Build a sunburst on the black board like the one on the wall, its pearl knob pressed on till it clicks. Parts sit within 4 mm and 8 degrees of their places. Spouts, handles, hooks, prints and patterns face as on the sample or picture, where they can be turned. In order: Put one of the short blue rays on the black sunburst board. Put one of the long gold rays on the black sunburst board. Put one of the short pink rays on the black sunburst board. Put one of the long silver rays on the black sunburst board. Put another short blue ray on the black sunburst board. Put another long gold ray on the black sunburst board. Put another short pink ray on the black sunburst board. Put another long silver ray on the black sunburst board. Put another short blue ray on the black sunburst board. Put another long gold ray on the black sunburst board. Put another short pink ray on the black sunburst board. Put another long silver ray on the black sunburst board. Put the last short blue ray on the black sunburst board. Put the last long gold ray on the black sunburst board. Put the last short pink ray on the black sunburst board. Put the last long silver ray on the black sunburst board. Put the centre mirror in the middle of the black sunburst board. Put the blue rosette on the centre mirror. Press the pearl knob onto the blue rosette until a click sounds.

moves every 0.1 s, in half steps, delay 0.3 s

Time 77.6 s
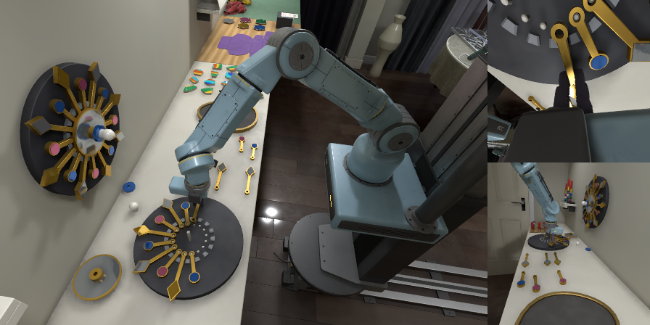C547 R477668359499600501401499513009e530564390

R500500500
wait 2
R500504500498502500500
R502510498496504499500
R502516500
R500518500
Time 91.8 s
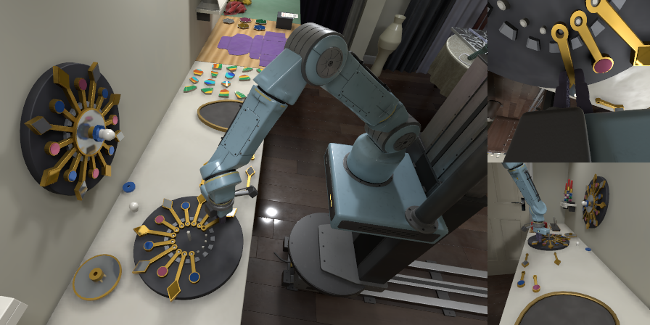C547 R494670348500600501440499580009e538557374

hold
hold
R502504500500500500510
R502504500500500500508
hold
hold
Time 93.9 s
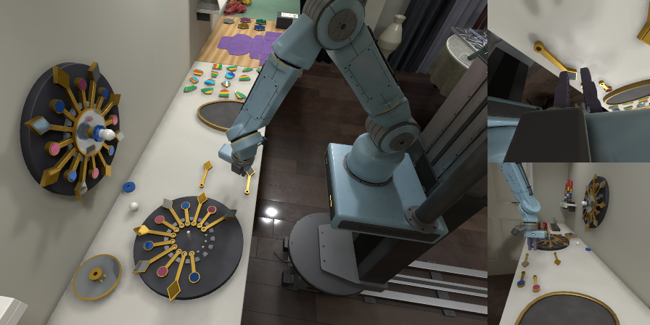C547 R510665392502598522411492545017e547544390

R531522588512476490500
R520528555510486492500
R509526526505492497500
R502520509
R500512502500500500500
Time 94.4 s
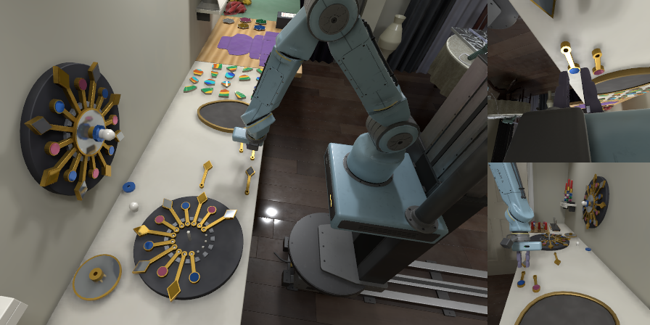C547 R521668423504593536401498516017e546544397

R498506500
hold
hold
hold
R500506502
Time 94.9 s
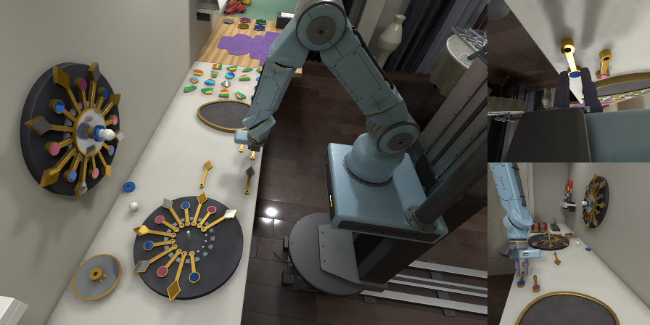C547 R522673426505593538401500513017e542548396

R500514502
R498518502e486514499
R498516502e488512500
R500512502e492510498
R500506500500500500483e495506497
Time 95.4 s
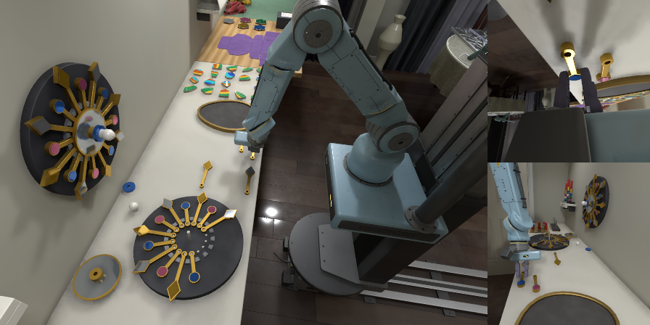C547 R522675426505593538401500513017e541549395

Re498502498
hold
hold
hold
hold
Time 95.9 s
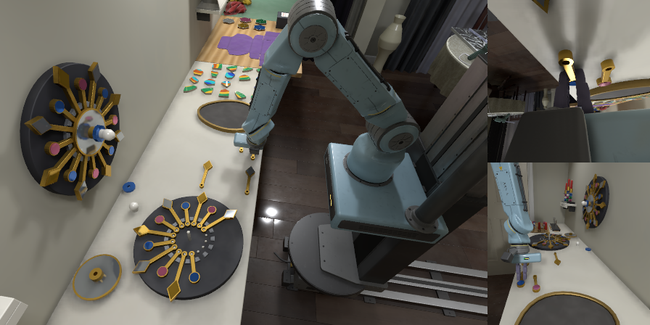C547 R521677427505593538401500513009e539552395

R500498500
R500484500
R499468496500502500500
R491454474500510500500
R482448446500520500500
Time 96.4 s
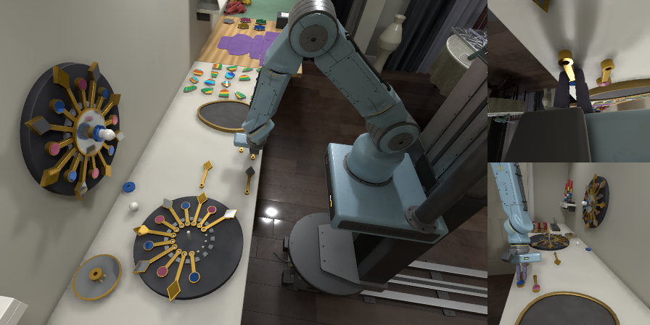C547 R521676427505593538401500513009e539551395

R474460415500532500500
R466478393500540500500
R462492382498544498500
R463498378498546500500
R465500381500546500500
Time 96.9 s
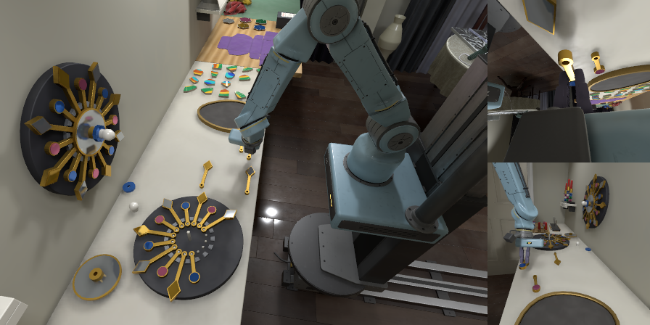C547 R517665413511593536405499531009e546544396

R462500382500544500500
R462502382498544500500
R463502380498546500500
R465502381500546500500
R464502385500544500500
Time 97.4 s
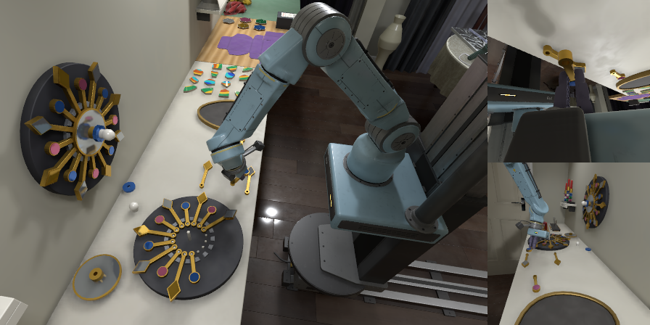C547 R507664381525593528426499567009e541551383

R463502387498542500500
R466506395498540500500
R474510415500534500500
R481512439500524500500
R489512465498514502500
